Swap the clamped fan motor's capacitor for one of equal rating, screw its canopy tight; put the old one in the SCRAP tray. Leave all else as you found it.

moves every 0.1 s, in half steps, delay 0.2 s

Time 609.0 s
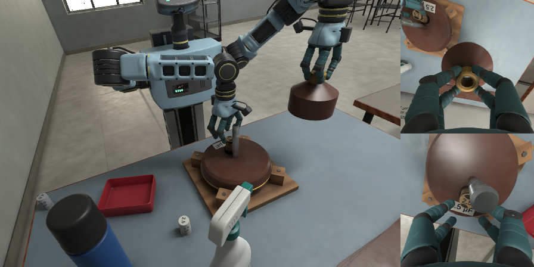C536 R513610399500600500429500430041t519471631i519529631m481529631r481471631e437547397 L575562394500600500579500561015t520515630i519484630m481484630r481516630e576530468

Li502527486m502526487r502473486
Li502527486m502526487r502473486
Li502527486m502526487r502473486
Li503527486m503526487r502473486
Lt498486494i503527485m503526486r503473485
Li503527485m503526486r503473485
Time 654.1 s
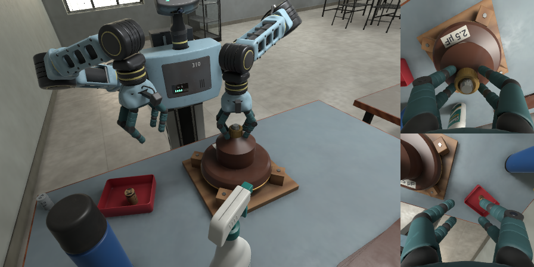C536 R460578367500600500429500430042t519471631i519529631m481529631r481471631e396547402 L519599387500600500598500518037t519526631i519473631m481473631r481527631e564535449

L501498503500432500500
hold
hold
hold
hold
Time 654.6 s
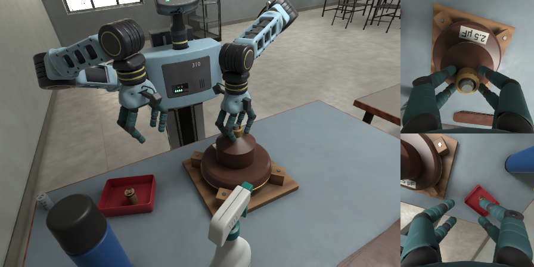C536 R460578367500600500429500430042t519471631i519529631m481529631r481471631e396547402 L519599387500600500579500561037t519526631i519473631m481473631r481527631e562533450

hold
Lt500495500i500505500m500505500r500495500
hold
Li500505500r500495500
L501500503500502500500t500495500i500505500m500505500r500495500
L501500503500506500500i500505500m500504500r500495500
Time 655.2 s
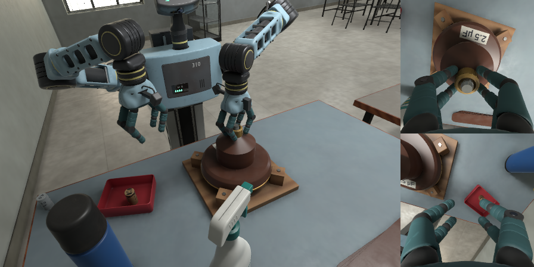C536 R460578367500600500429500430042t519471631i519529631m481529631r481471631e396547402 L519599387500600500579500561028t519522631i519477631m481477631r481522631e562533450

L501500503500508500500t500496500i500505500m500505500r500495500
L501498503500514500500t500495500i500502500m500505500r500495500
L501498503500522500500t500497499i500505498m500504499r500495498
L501498503500542500500t500491497i500517494m500515495r500484494e502506497
L501500503499566502500t500485493i500527488m500525489r500475488
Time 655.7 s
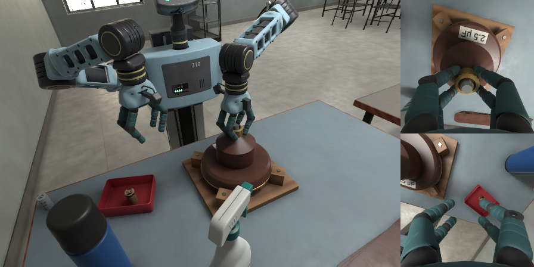C536 R460578367500600500429500430042t519471631i519529631m481529631r481471631e396547402 L519599387500600500583500556020t519517631i519481631m481481631r481518632e562533450

L501500503499596502500t499483492i500529486m500528486r500472486
L501500503499622502500t499483492i500527486
L501500503500638500500m500526487
L501500503500646500500t499484493
L501500503500650500500
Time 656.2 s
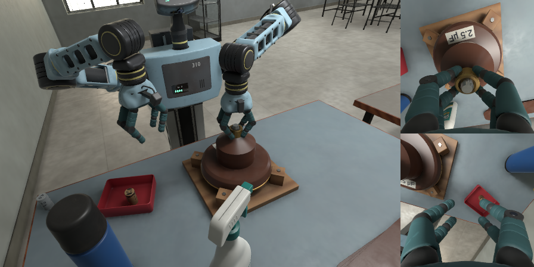C536 R460578367500600500429500430042t519471631i519529631m481529631r481471631e396547402 L519599387500600500599500486016t519516630i519483631m481483631r481517631e565537449

L502500504500650500500
L501500503500652500500e512526488
L502500504500652500500
L502500504500652500500
L502500504500650500500
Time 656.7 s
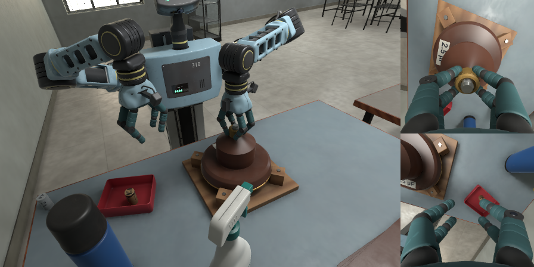C536 R460578367500600500429500430042t519471631i519529631m481529631r481471631e396547402 L519599387500600500549500413016t519516630i519483631m481483631r481517631e568542447

L502500504500650500500
L502500504500650500500
L502500504500650500500e505522491
L502500504500652500500
L502500504500652500500
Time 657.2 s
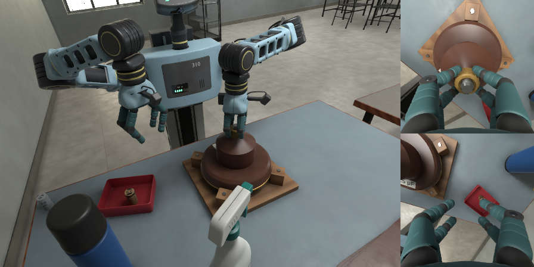C536 R460578367500600500429500430042t519471631i519529631m481529631r481471631e396547402 L519599387500600500453500412016t519516630i519483631m481484631r481517631e570548445

L502500504500652500500
L502500504502650501500
L502500504500650500500
L502500504502650501500e501516494
L502502504499652502500
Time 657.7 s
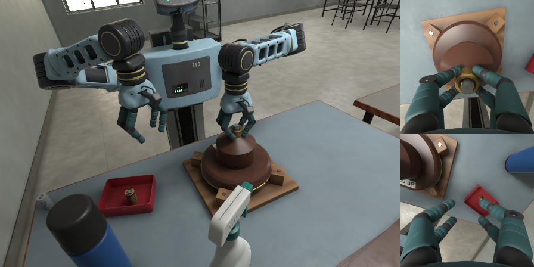C536 R460578367500600500429500430042t519471631i519529631m481529631r481471631e396547402 L519599387500600500400500494016t519516630i519483631m481484631r481517631e571552443

L502502504502652501500
L502502504500652500500
L502502504502650501500
L502502504501650503500
L502502504502650501500
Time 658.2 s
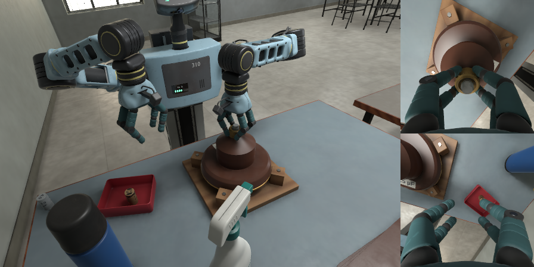C536 R460578367500600500429500430042t519471631i519529631m481529631r481471631e396547402 L519599387500600500443501582016t519516630i519483631m481484631r481517631e572555442

L502502504502648501500
L502502504500630500500e497510494
L502502504502604501500
L502502504502568501500
hold
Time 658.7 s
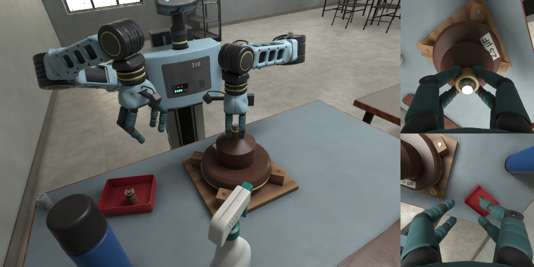C536 R460578367500600500429500430042t519471631i519529631m481529631r481471631e396547402 L519599387500600499531501595016t519516630i519483631m481484631r481517631e572558441

hold
hold
hold
hold
L502500504500500500500
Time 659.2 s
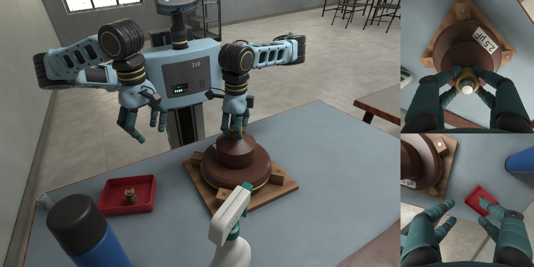C536 R460578367500600500429500430042t519471631i519529631m481529631r481471631e396547402 L519599387500600499546500589016t519516630i519483631m481484631r481517631e572559441

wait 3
Lt499487494i501523489m501522489r501476488
L502500504502498501500t500494498i500510496m500510496r500490496
L502500504502496501500t500501500i500499500m500499500r500501500
L502500504502494501500t500503500i500497500m500497500r500503500
L501500503500490500500t500505500i500496500m500496500r500505500
L501500503500484500500t499509500i500492500m500492500r500509500
L501500503500466500500t499509501i500491500m500491500r500508500
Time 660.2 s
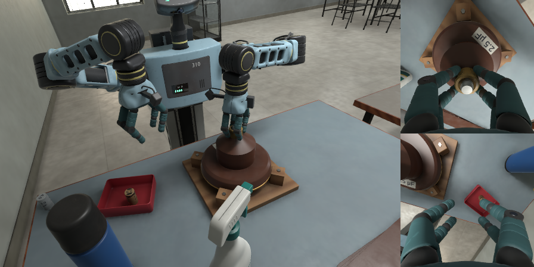C536 R460578367500600500429500430042t519471631i519529631m481529631r481471631e396547402 L519599387500600500543500590024t520520630i519479631m481480631r481520631e572559441

L501500503500444500500t499505501i500494500m500494500
L501498503500410500500i500498500m500498500r500502500
L501498503500382500500
L501498503500362500500
L501498503501352498500
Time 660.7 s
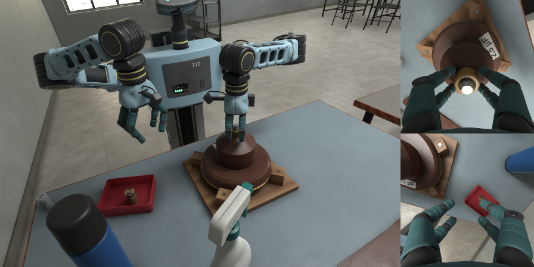C536 R460578367500600500429500430042t519471631i519529631m481529631r481471631e396547402 L519599387500600500503500600038t518527631i519473631m481473631r481527631e572558441

L501500503499348497500e495480504
L501500503499348497500
L501500503498348499500
L501498503500346500500
L501498503500346500500
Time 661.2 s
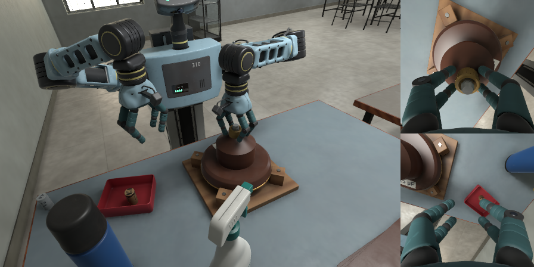C536 R460578367500600500429500430042t519471631i519529631m481529631r481471631e396547402 L519599387500600500412500547037t518527631i519473631m481473631r481527631e571555442

L501498503500346500500e494478506
L501498503498346499500
L501498503498346499500
L501498503498348499500
L501498503500348500500
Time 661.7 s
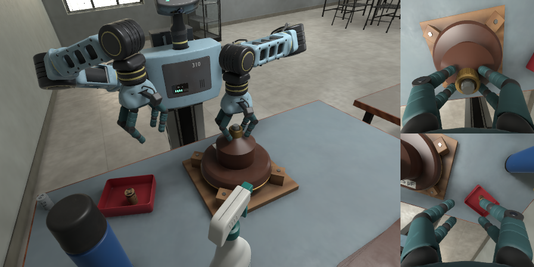C536 R460578367500600500429500430042t519471631i519529631m481529631r481471631e396547402 L519599387500600500414500448037t518527631i519473631m481473631r481527631e571551444

L501500503500348500500e490476506
L501500503500346500500
L501500503501346498500
L501498503501346498500
L499498502500346500500
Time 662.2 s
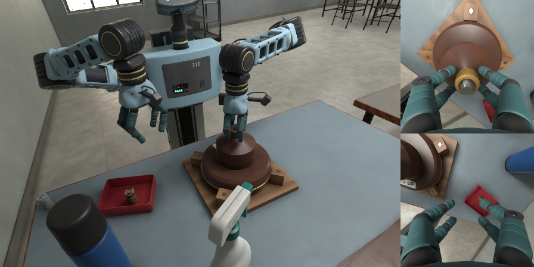C536 R460578367500600500429500430042t519471631i519529631m481529631r481471631e396547402 L519599387500600500489500401037t518527631i519473631m481473631r481527631e570546445

L499498502500346500500e486472508
L501498503500348500500
L501498503500350500500
L501498503500370500500
L501498503500394500500
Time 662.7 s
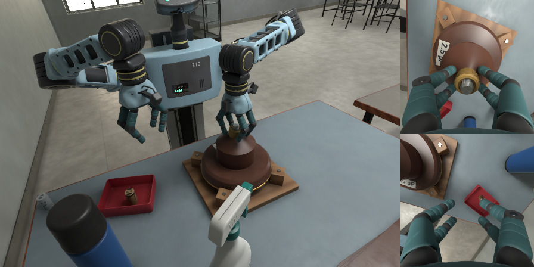C536 R460578367500600500429500430042t519471631i519529631m481529631r481471631e396546402 L519599387500600500580500439037t518527631i519473631m481473631r481527631e567541447

L501500503500432500500
hold
hold
hold
hold
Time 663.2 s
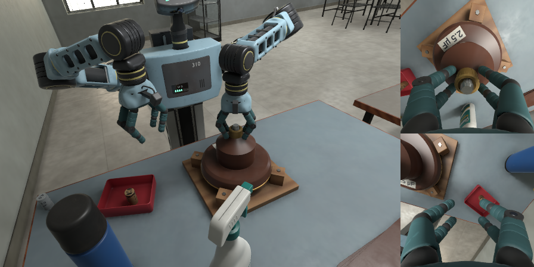C536 R460578367500600500429500430042t519471631i519529631m481529631r481471631e396546402 L519599387500600500599500483037t518527631i519473631m481473631r481527631e566538448

hold
Lt500495500i500505500m500504500r500495500
hold
L501498503500502500500t500495500i500505500m500504500
Lt500495500i500505500m500504500r500495500
L501498503500504500500t500495500i500505500m500504500r500496500
L501500503500508500500t500495500i500505500m500504500r500496500
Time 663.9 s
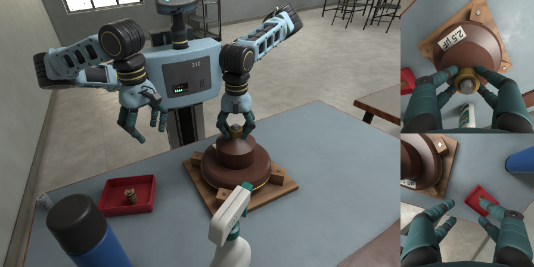C536 R460578367500600500429500430042t519471631i519529631m481529631r481471631e396546402 L519599387500600500598500483027t518521631i519478631m481477631r481522631e566538448

L501500503500514500500t500500499i500499500m500504500r500496500
L501500503500522500500t500496498i500506498m500505498r500495498
L501500503500542500500t500488496i500517494m500516495r500484494
L501500503500566500500t500485495i500522491m500520492r500479491
L501498503500596500500t500487495i500520492
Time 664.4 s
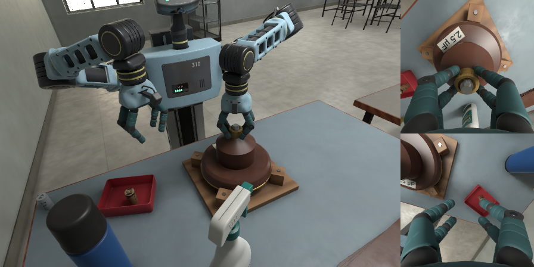C536 R460578367500600500429500430042t519471631i519529631m481529631r481471631e396546402 L519599387500600500596500471020t519517630i519481631m481481630r481518631e566539448

L501500503500620500500t499487495i500521491m500520492
L501500503499636502500t499485494i500524489m500522490r500479491e510522492
L502500504499642502500t499484493i500526487m500524489r500477489
L502500504499646502500t498484493i500527486m500524488r500476488
L502500504500644500500t497487494i500528486r500474487
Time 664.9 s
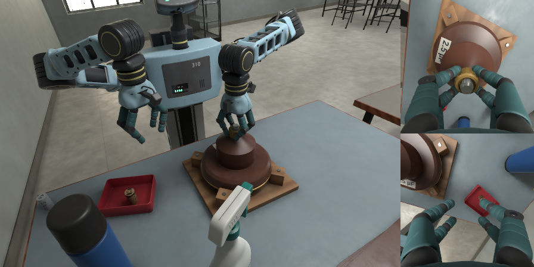C536 R460578367500600500429500430042t519471631i519529631m481529631r481471631e396546402 L519599387500600500558500419015t521514630i519482630m481484630r481516630e568543446

L503500502500470500500i500527487r500475488
hold
L507498500
hold
hold
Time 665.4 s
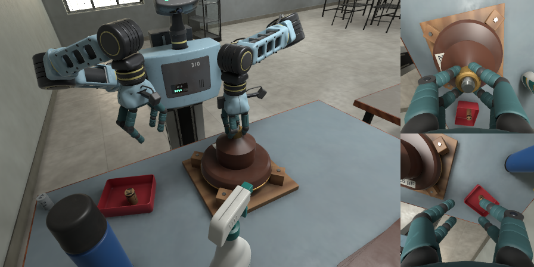C536 R460578367500600500429500430042t519471631i519529631m481529631r481471631e396546402 L518599387500600500536500407012t525510629i519482631m481490628r481512629e568544446

Lt495489494i500526488m500516491r500481490
Lt495496498i500515494m500506497r500491496
Lt494510501i500500499m500491501r500507501
Lt494516502i500492500m500484502r500514502
Lt494517502i500491500m500483502r500515502
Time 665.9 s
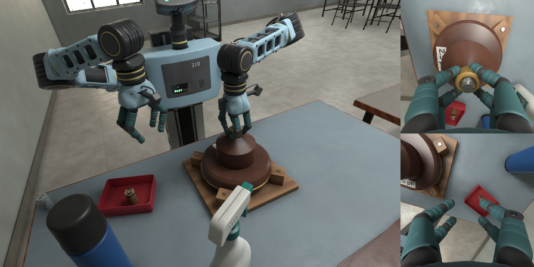C536 R460578367500600500429500430042t519471631i519529631m481529631r481471631e396546402 L518599387500600500545500411017t523514629i519480631m481487629r481515629e568544446

Lt496514501i500491501m500484502r500514502
Lt499504500i500496500m500492501r500506501
Lt500499500i500499500m500499500r500501500
Li500501500m500502500r500498500
L501500503
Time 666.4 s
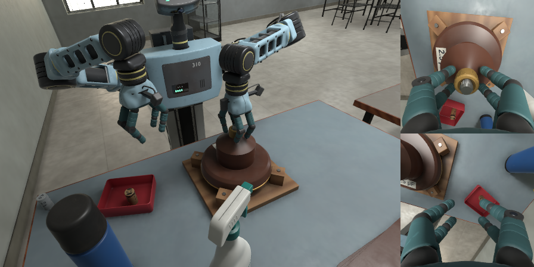C536 R460578367500600500429500430042t519471631i519529631m481529631r481471631e396547402 L519599387500600500546500411040t518529631i519472631m481471631r481529631e568544446

hold
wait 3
Lt500495500i500505500m500504500r500495500
hold
L501500503500502500500t500495500i500505500m500504500r500495500
Lt500495500i500505500m500504500r500495500
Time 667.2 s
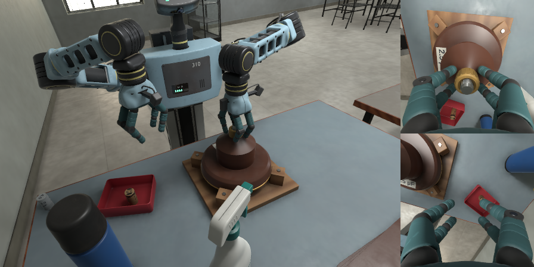C536 R460578367500600500429500430042t519471631i519529631m481529631r481471631e396546402 L519599387500600500546500411031t518523631i519476631m481475631r481524631e568544446

Lt500496500i500505500m500504500r500495500
L501498503500502500500t500496500i500505500m500504500r500495500
L501498503500506500500t500501500i500499500m500504500r500499500
L501498503500510500500t500499500i500501500m500500501
L501500503500518500500t500492498i500512496m500510497r500488496
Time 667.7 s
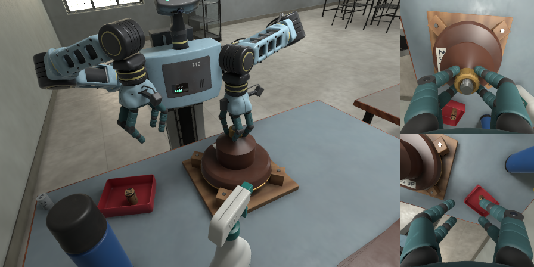C536 R460578367500600500429500430042t519471631i519529631m481529631r481471631e396546402 L519599387500600500544500410023t518519631i519480631m481480631r481520631e568544446

L501500503499524502500t500486495i500521492m500519493r500479492
L501500503499530502500t500489496i500519493m500517493r500481493
L500500504500534500500t500488495i500520492m500519492r500480492
L501500503500536500500t499487494i500523490m500521490r500478490
L501500503500536500500t499486494i500525488m500523489r500475488
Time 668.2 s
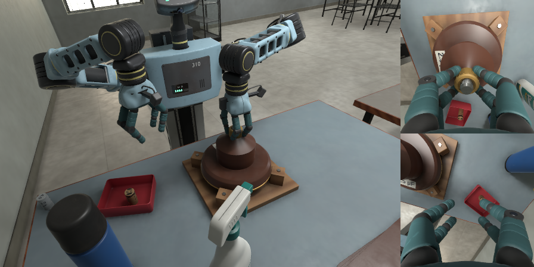C536 R460578367500600500429500430042t519471631i519529631m481529631r481471631e396546402 L519599387500600500530500405018t519516630i519482631m481483630r481517631e569545446

L501500503500534500500t499484493i500528486m500525487r500473486
L501500503500530500500
L501500503500526500500m500524488
L501500503500524500500r500474487
L503500502500524500500
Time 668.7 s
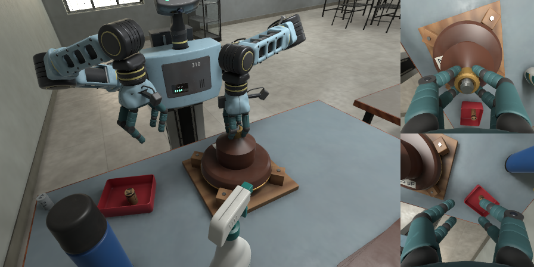C536 R460578367500600500429500430042t519471631i519529631m481529631r481471631e396547402 L519599387500600500510500400016t521515630i519482631m481485630r481516630e569546445

L503500502500522500500
L503500502500520500500
hold
L503500502499512502500t496487494i501529485m501521489r501474487
L503500502499510502500
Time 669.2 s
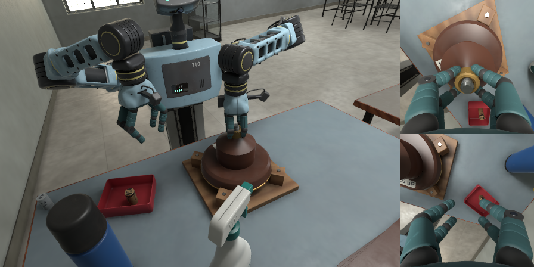C536 R460578367500600500429500430042t519471631i519529631m481529631r481471631e396547402 L519599387500600501499501400015t522513629i519482631m481486629r481516630e569547445

L503500502499510502500i501529485m501520490r501474487
L503500502500510500500i501529485m501520490r501474487
L503500502500510500500i501529485m502520490r502474487
L503500502500510500500i502529485m502520490r502474487
L503500502500510500500i502529485m502520490r502474487
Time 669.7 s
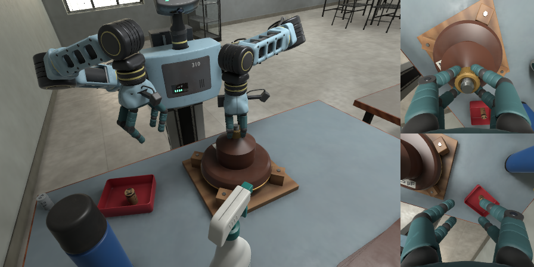C536 R460578367500600500429500430042t519471631i519529631m481529631r481471631e396547402 L519599387500600500496500400015t522513629i519482631m481487629r481516630e569547445

L503500502499510502500i502529485m502520490r502474487
L503500502500510500500i502529485m502519490r502474487
L504500500500510500500i502529485m502519490r502474487
L504500500500510500500t495488494i502529485m503519490r502474487
Li503529484m503519490r503474487
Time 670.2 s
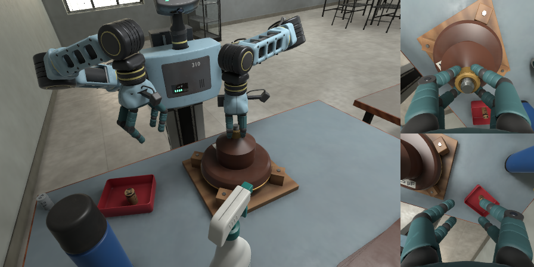C536 R460578367500600500429500430042t519471631i519529631m481529631r481471631e396547402 L519599387500600500494500400014t522513629i519482631m481487629r481516630e569547445

Li503530484m503519490r503474487
Li503530484m503519490r503474487
Li503530484m503519490r503474487
Li503530484m503519490r503474487
L502500501500500500500i503530484m504519490r503474487
Li504530484m504519490r504474487
Li504530484m504519490r504474487
Li504530484m504519490r504475487
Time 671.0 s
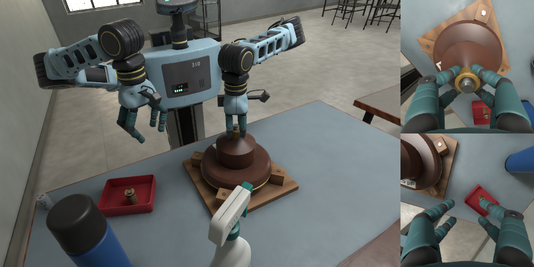C536 R460578367500600500429500430042t519471631i519529631m481529631r481471631e396547402 L519599387500600500494500400014t522513629i519482631m481487629r481515630e569547445

Lt497488495i502526487m503516492r503478490
L503500502500508500500t499495498i502511496m502507497r502491497
L503500502500512500500t500501500i500499500m500499500r500501500
L504500500500512500500t499503500i500497500m500497500r500503500
L504498500t499505500i500496500m500495500r500504500
L505486503t499517501i500487500m500483501r500515500
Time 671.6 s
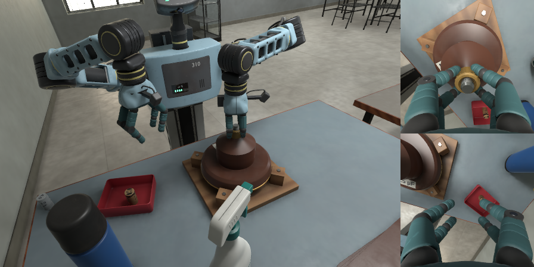C536 R460578367500600500429500430042t519471631i519529631m481529631r481471631e396547402 L518599387500600500491500400019t523514629i519479631m481486629r481517630e570547445

L505466503t497530500i500475499m500469500r500525500
L505436503t497525501i500480500m500467500r500520501
L502408504t497512501i500489500m500483500
L518394506i500498500m500497500
L542394508r500502500
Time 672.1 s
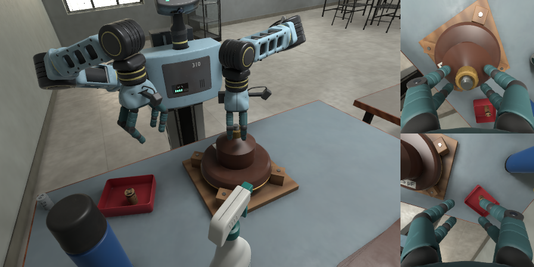C536 R460578367500600500429500430042t519471631i519529631m481529631r481471631e396546402 L519592387500600500489500401069t520543631i519457631m481454630r481540631e568545445

L576414512m500504501
L606442518t500499500
L621462519500498500500
L625474520
L610480518
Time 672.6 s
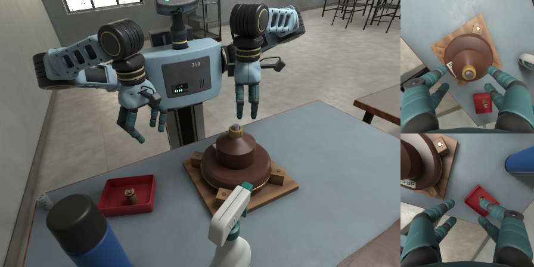C536 R460578367500600500429500430042t519471631i519529631m481529631r481471631e396547402 L531577388500600500489500401068t519542631i519458631m481458631r481541631e573541451

L586486515e532502533
L556490512
hold
L511498504
hold
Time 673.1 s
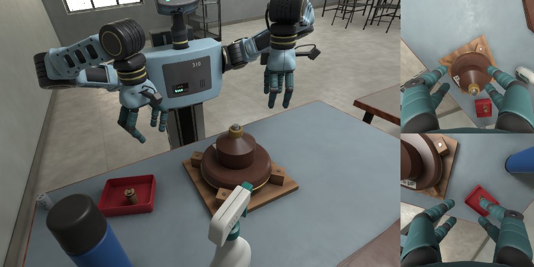C536 R460578367500600500429500430042t519471631i519529631m481529631r481471631e396547402 L549573391500600500490500401068t519542631i519458631m481458631r481541631e580542458

hold
hold
hold
hold
hold
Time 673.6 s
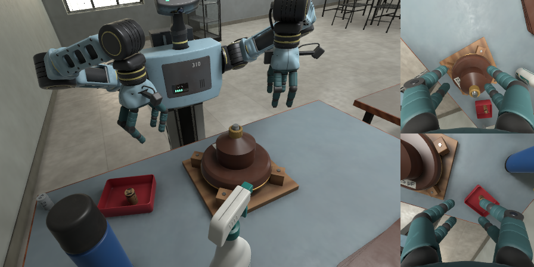C536 R460578367500600500429500430042t519471631i519529631m481529631r481471631e396546402 L550573391500600500490500401068t519542631i519458631m481458631r481541631e580542458

hold
hold
hold
hold
hold
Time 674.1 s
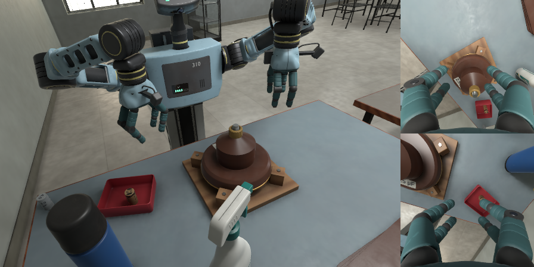C536 R460578367500600500429500430042t519471631i519529631m481529631r481471631e396546402 L550573391500600500490500401068t519542631i519458631m481458631r481541631e580542458

done
